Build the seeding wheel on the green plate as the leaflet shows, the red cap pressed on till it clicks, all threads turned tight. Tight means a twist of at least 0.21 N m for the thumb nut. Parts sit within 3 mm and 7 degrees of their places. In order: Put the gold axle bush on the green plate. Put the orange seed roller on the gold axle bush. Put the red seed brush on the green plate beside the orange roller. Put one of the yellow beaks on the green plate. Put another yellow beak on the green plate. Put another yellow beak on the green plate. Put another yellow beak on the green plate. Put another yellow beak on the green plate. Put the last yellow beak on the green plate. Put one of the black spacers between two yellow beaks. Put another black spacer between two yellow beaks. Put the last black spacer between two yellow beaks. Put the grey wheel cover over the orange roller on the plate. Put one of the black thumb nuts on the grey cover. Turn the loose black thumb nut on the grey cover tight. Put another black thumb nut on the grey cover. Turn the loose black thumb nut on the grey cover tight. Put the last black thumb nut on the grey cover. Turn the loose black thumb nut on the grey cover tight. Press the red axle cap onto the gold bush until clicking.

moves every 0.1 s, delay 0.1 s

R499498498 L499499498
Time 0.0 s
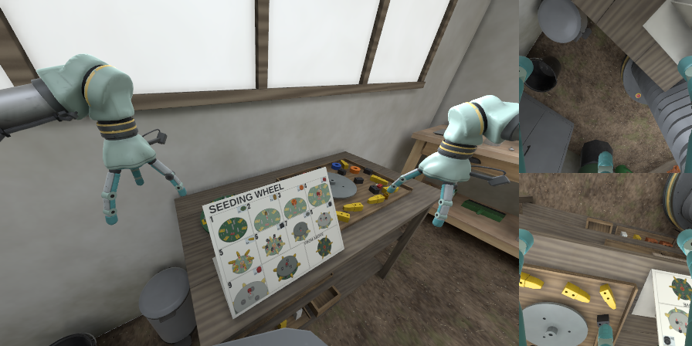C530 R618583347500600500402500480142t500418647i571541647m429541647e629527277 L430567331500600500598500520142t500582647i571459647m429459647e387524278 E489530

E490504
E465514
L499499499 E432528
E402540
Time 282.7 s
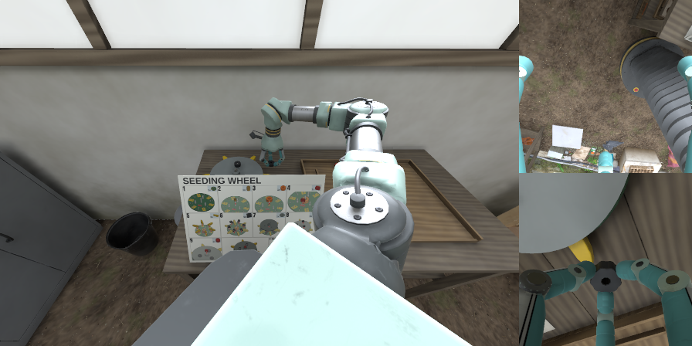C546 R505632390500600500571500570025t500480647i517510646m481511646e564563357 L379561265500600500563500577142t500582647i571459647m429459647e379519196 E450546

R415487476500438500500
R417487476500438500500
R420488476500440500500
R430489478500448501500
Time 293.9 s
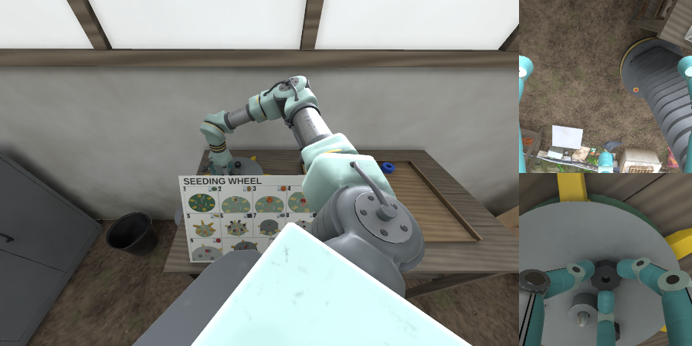C546 R460640376500600500461500592027t500479647i519510647m481512647e523550362 L379561265500600500563500577142t500582647i571459647m429459647e379519196 E450546

R500499499500581500500t500507498i491496496m507494497
R501498499500582500500t500507497i490495495m507493496
R501498499500583500500t500508497m509493496
R501499499500583500500t500509496i488494495m510493495
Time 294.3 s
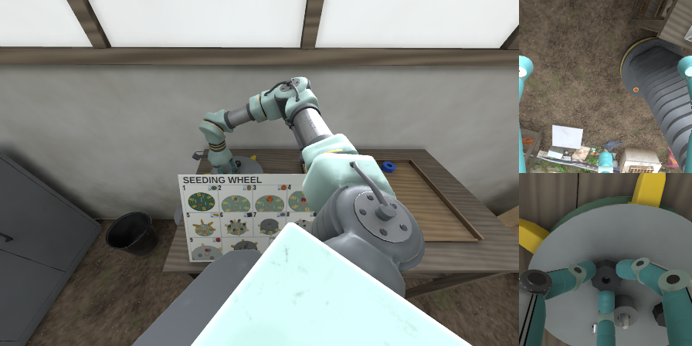C546 R460639376500600500555500584025t500480647i518510646m482511646e524552362 L379560265500600500563500577142t500582647i571459647m429459647e380518196 E450546

R501499498500582500500
R501498498500582500500
R501498498500582500500m509492495
R501498498500582500500
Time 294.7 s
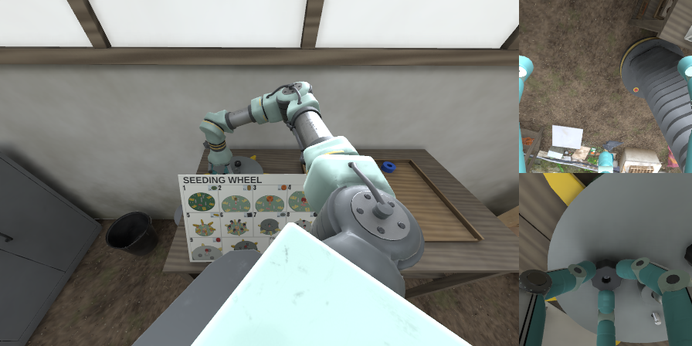C546 R460639376500600499600500509025t500480647i518510647m482511646e526555363 L379560265500600500563500577142t500582647i571459647m429459647e380518196 E450546

R501499498500582500500e497506500
R501498498500582499500
R501498497500583499500
R501499497500583500500
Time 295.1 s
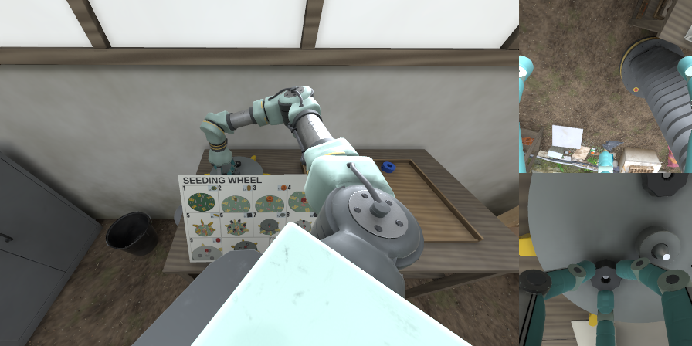C546 R460639376500600500577500436025t500480647i518510647m482511646e526556362 L379560265500600500563500577142t500582647i571459647m429459647e380519196 E450546

R500499497500583500500
R500498497500582500500
R500498498500582500500
R500498498500582500500
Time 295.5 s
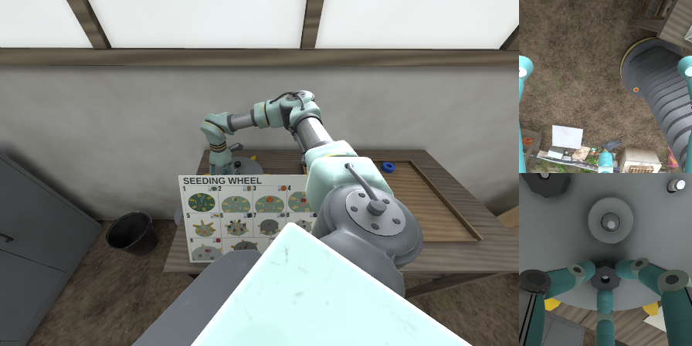C546 R460640376500600500487500401025t500480647i518510646m481510646e527560362 L379561265500600500563500577142t500582647i571459647m429459647e379519196 E450546

R500498498500582500500
R500498498500582500500
R500498498500582500500t500507497i492497496m507495496
R500499498500582500500t500502499i497499499m503498499
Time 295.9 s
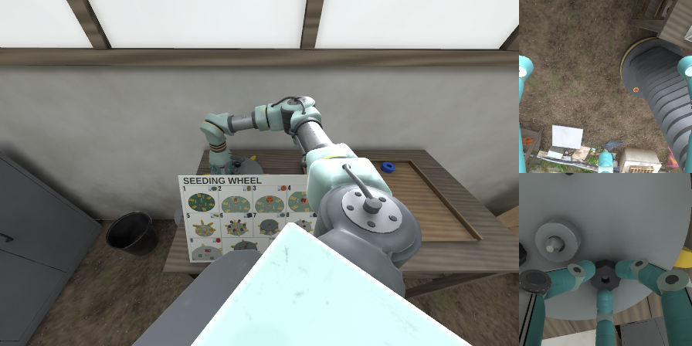C546 R460640376500600500414500448025t500480647i518510646m481510646e528564362 L379561265500600500563500577142t500582647i571459647m429459647e379519196 E450546

R500498498500578500500t500499500i501500500m499500500e497509499
R500498499500558500500t500498500i502501500m498501500
Rt500497500i503502500m497501500
R500499499t500497500m498501500
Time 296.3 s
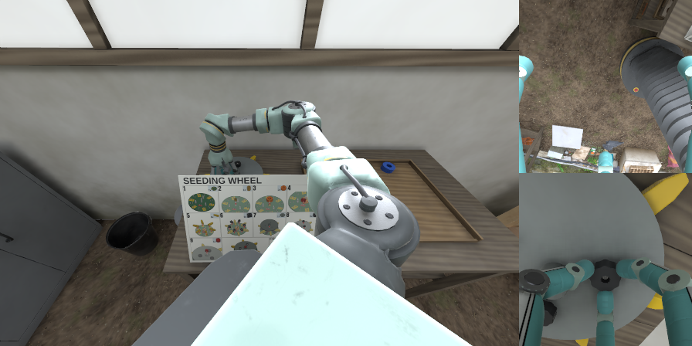C546 R460640376500600500403500523029t500477647i519510647m479512646e528566362 L379561265500600500563500577142t500582647i571459647m429459647e379519196 E450546

Rm498501500
Rt500498500i502501500m500501500
Ri501501500
R501498498501496500500
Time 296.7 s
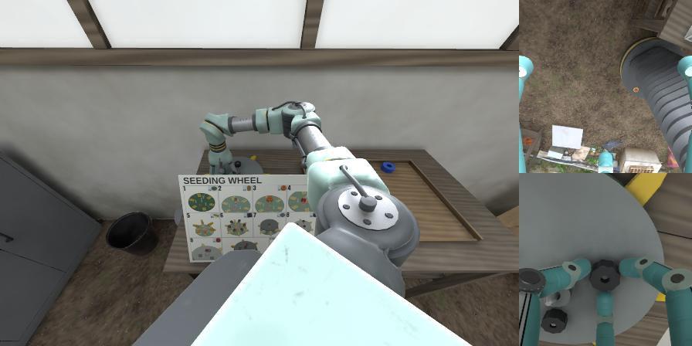C546 R460640376500600500404500529035t500474647i522512647m478513647e528566362 L379561265500600500563500577142t500582647i571459647m429459647e379519196 E450546

R501497498500475500500
R501496499500451500500
R500496499500432500500
R500495499500423500500
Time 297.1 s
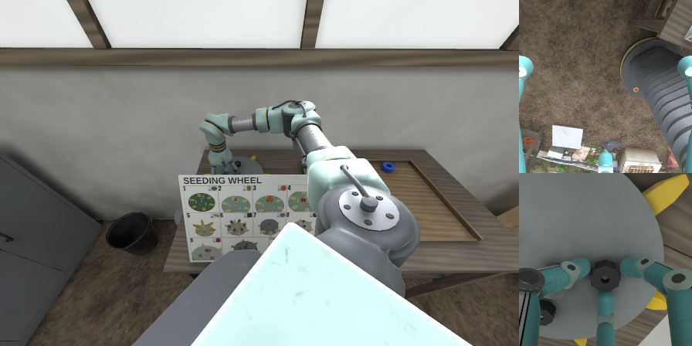C546 R460639376500600500401500490035t500474647i522513647m478513646e528565362 L379561265500600500563500577142t500582647i571459647m429459647e379519196 E450546

R500496499500420500500
R500497499500418500500
R501498499500418500500
R501498499500418500500
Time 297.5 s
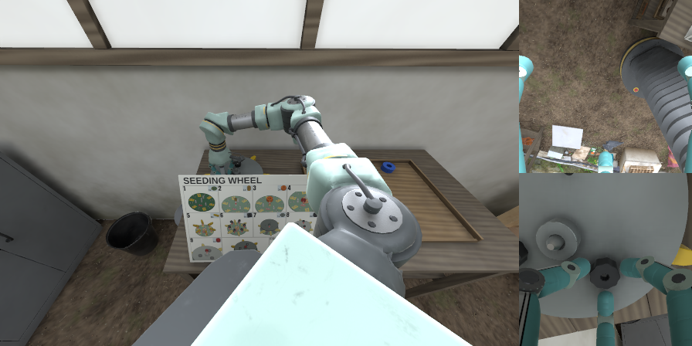C546 R460639376500600500445500417035t500474647i522513647m478513646e528561362 L379561265500600500563500577142t500582647i571459647m429459647e379519196 E450546

R501498498500418500500
R500498498500418500500e494489500
R500498498500418500500
R500498499500418500500
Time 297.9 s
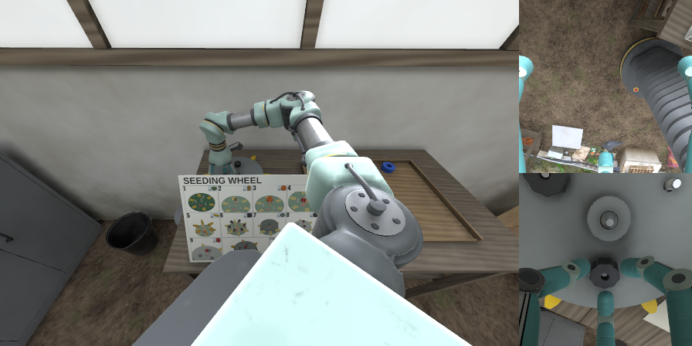C546 R460639376500600500531500405035t500474647i522513647m478513646e527558363 L379561265500600500563500577142t500582647i571459647m429459647e379519196 E450546

R500498499500418500500
R500498499500418500500
R501499499500418500500
R501499499500418500500
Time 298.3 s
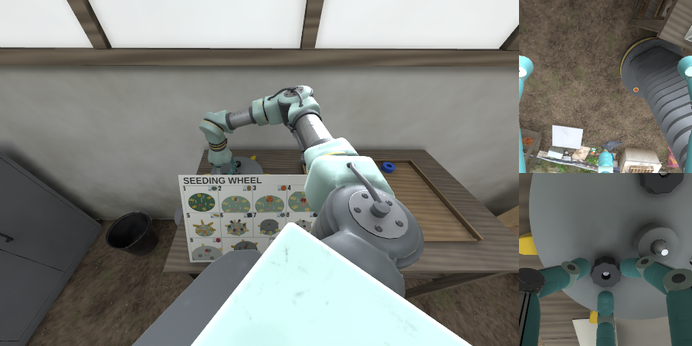C546 R460639376500600500593500464035t500474647i522513647m478513646e526556363 L379561265500600500563500577142t500582647i571459647m429459647e379519196 E450546

R501498499499418500500
R501498499500418500500
R500498499500418500500
R500498498500417500500
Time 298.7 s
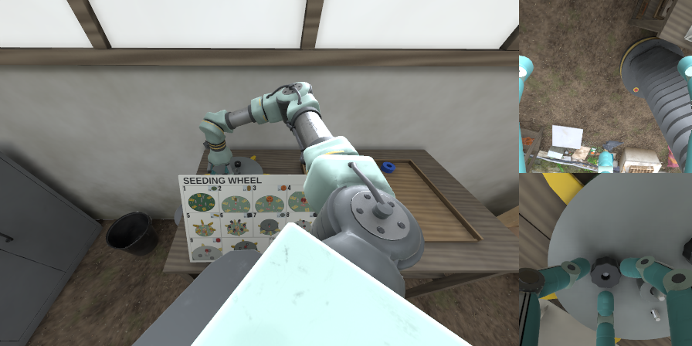C546 R460639376500600500591500541035t500474647i522513647m478513646e525554363 L379561265500600500563500577142t500582647i571459647m429459647e379519196 E450546

R501499498500417500500e492491499
R501499498500418500500
R501499499500418500500
R500500499500418500500t500505500i496498500m503498500
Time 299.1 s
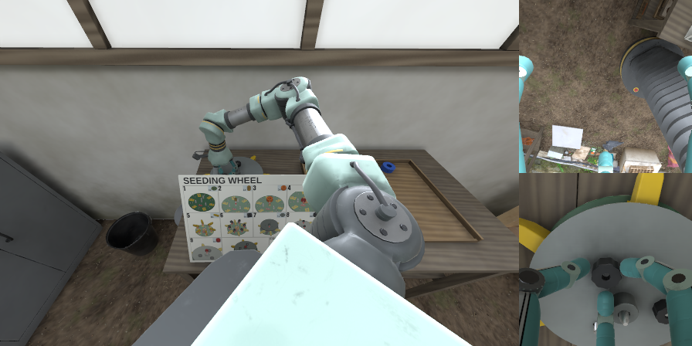C546 R460639376500600500514500599035t500474647i522513647m478513646e524550362 L379561265500600500563500577142t500582647i571459647m429459647e379519196 E450546

R500501499500418500500t500506500m504498500
R500501499500426500500t500506500i495497500m504498500
R501501499500468500500i495497500m504497500
R501500499500516500500t500502499i498499499m502499499
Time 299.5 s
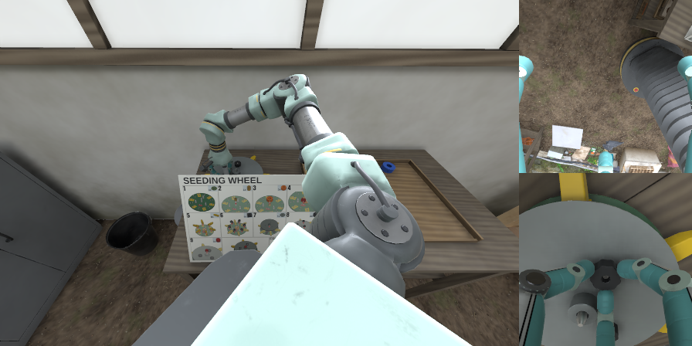C546 R460639376500600500441500581027t500479647i518511647m480511647e523549362 L379560265500600500563500577142t500582647i571459647m429459647e379519196 E450546

R501500499500554500500t500506497i495496497m506497497
R501500499500573500500t500509496i491495495m510495495
R501499499500579500500t500510496i488494494m511493495
R501499499500581500500
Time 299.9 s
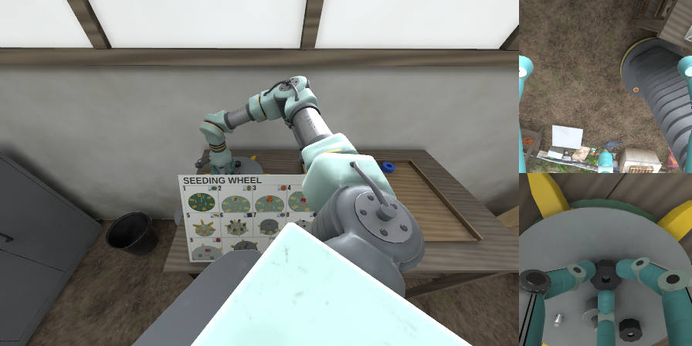C546 R460640376500600500502500600025t500480647i518510646m482512646e523551362 L379560265500600500563500577142t500582647i571459647m429459647e379519196 E450546

R501499499500582500500
R501499499500582500500
R501499499500583500500e498506499
R501499498500582500500
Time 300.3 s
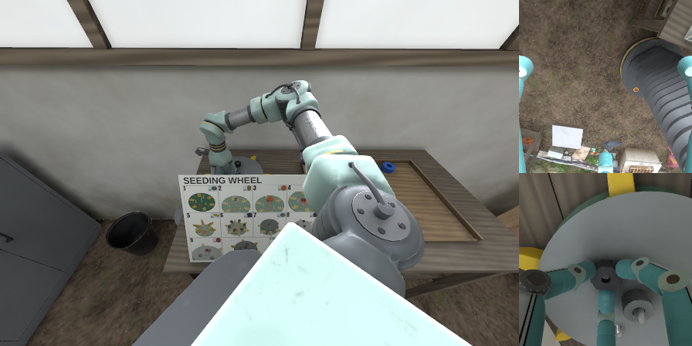C546 R460640376500600500579500561025t500480647i518510646m482511646e525554363 L379561265500600500563500577142t500582647i571459647m429459647e380519196 E450546

R501499498500582500500
R501499498500582500500i488496494m509492495
R501499498500583500500
R501499498500583500500
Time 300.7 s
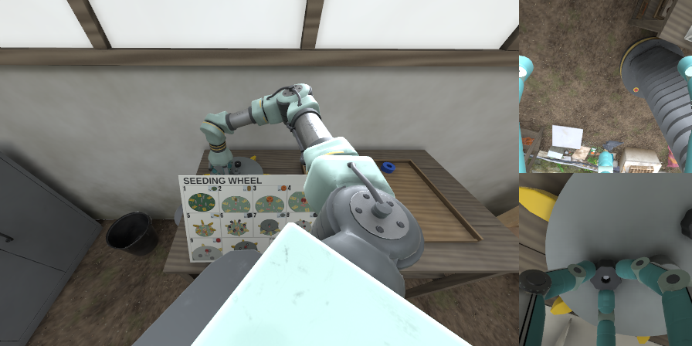C546 R460640376500600500597500476025t500480647i518510646m482511646e526556363 L379561265500600500563500577142t500582647i571459647m429459647e379519196 E450546

R501499498500582500500
R501498498500582500500
R501498498500582499500
R500499497500582500500
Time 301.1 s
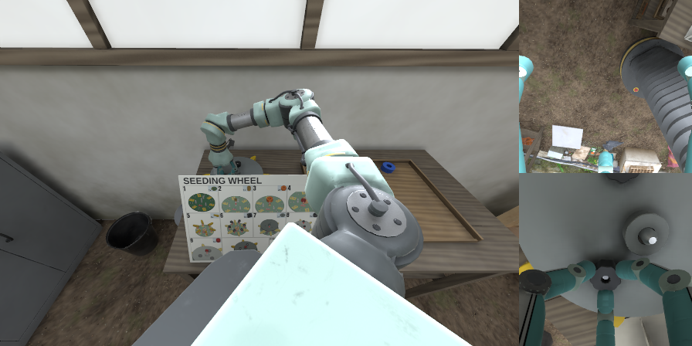C546 R460640376499600500542500409025t500480647i518510646m482510646e527559362 L379561265500600500563500577142t500582647i571459647m429459647e379519196 E450546

R500499497500582500500e496508500
R500499497500582500500
R500498498500583500500
R500498498500583500500
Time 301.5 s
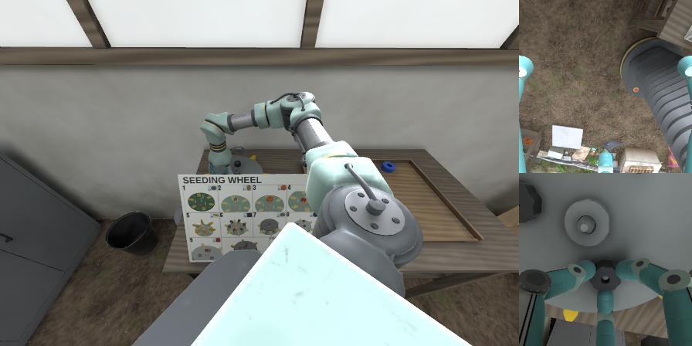C546 R460639376499600500455500411025t500480647i518510646m482510646e527560362 L379560265500600500563500577142t500582647i571459647m429459647e380518196 E450546

R500499498500582500500
R500499498500582500500t500507497i492497497m507495497
R500498498500582500500t500502499i497499499m503498499
R500499498500578500500t500499500i501500500m499500500
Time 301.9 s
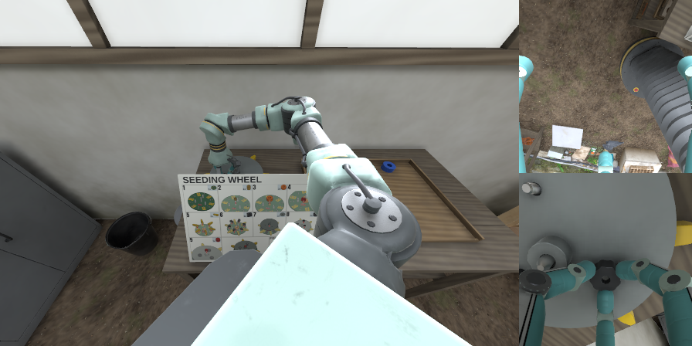C546 R460639376500600500402500479026t500480647i518510646m481511646e528564362 L379560265500600500563500577142t500582647i571459647m429459647e380518196 E450546

R500499499500558500500t500498500i502501500m498501500
Rt500497500i503502500m497501500
R500498499
Rt500498500
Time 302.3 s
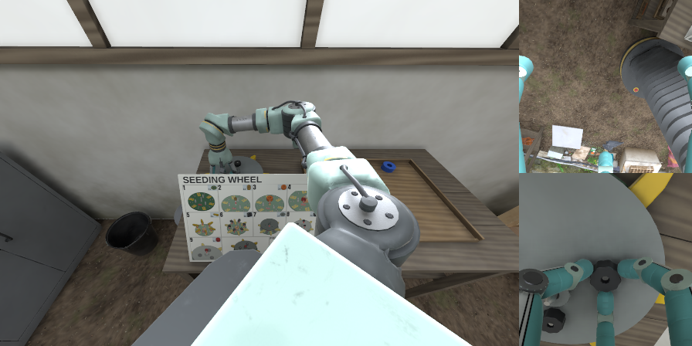C546 R460639376500600500404500529032t500476647i521512646m478512646e528566362 L379560265500600500563500577142t500582647i571459647m429459647e380518196 E450546

Rt500498500m500501500
hold
R501498499500496500500
R501498499500475500500
R501497499500451500500
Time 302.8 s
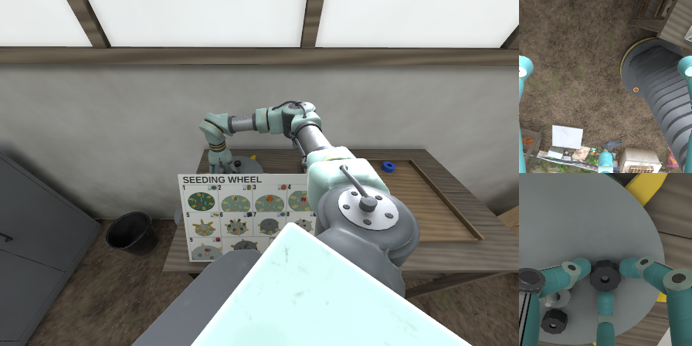C546 R460639376500600500404500527034t500475647i521512646m478513646e528566362 L379560265500600500563500577142t500582647i571459647m429459647e380518196 E450546

R500496499500432500500e494488501
R500495499500423501500e494486501
R500496498500420500500
R500496499500418500500i501501500
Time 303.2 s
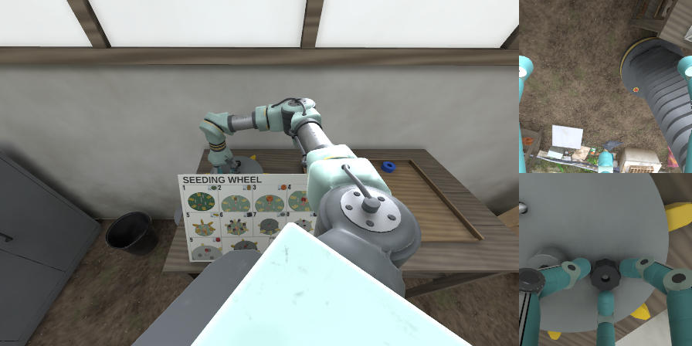C546 R460639376500600500409500459034t500474647i521512646m478513646e528562362 L379560265500600500563500577142t500582647i571459647m429459647e379518196 E450546

R500498498500418500500
R501498499500418500500
R501499499500418500500
R500498499500418500500
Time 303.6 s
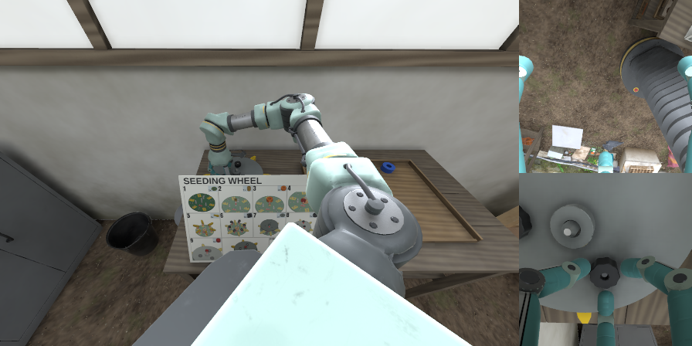C546 R460639376500600500475500403035t500474647i522513646m478513646e527560363 L379561265500600500563500577142t500582647i571459647m429459647e379519196 E450546

R500498498500418500500
R500498499500418500500
R501498499500418500500
R501499499500418500500
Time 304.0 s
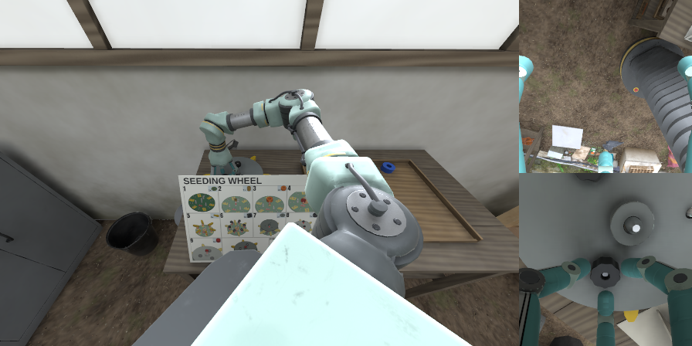C546 R460639376500600500560500420035t500474647i522513646m478513646e526557363 L379561265500600500563500577142t500582647i571459647m429459647e379519196 E450546

R501498499500418500500
R500498499500418500500
R500498499500418500500
R500498498500418500500e492491499 Le500502503
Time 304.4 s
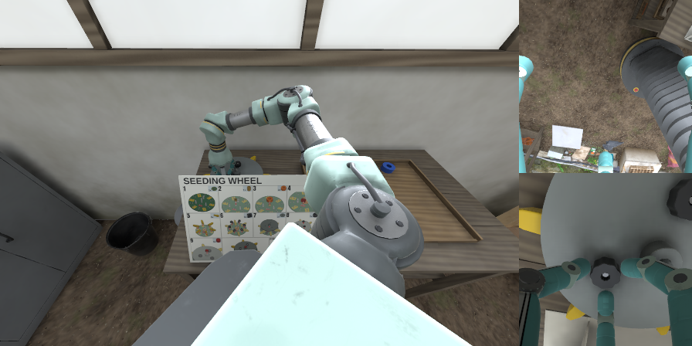C546 R460639376500600500600500497035t500474647i522513646m478513646e525555363 L379561265500600500563500577142t500582647i571459647m429459647e379519196 E450546

R501499498500417500500
R501498498500417500500
R501498499500418500500
R500498499499418500500
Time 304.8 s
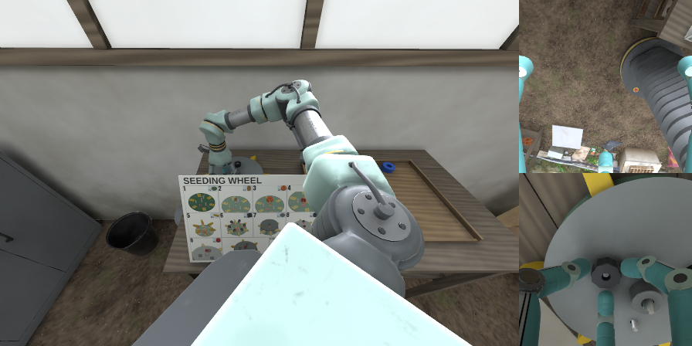C546 R460639376500600500564500577035t500474647i522513646m478513646e524552362 L379561265500600500563500577142t500582647i571459647m429459647e379519196 E450546

R500500499500418500500
R501501499500418500500t500505499i497498500m503498500
R501501499500418500500m504497500
R501501499500426500500t500505500i497498500
